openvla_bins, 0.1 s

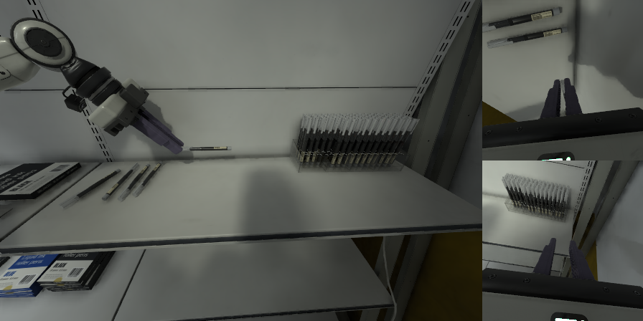R 470 -28 151, -6 20 98, 100 -5 7, 30. L -170 -38 425, 52 54 66, -9 -73 68, 10. Base. Head 13 31. Camera 1367, 0 -86 -51

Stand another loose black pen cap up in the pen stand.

128 128 128 128 128 128 59 136 123 123 152 142 146 0 128 128 128 128 128
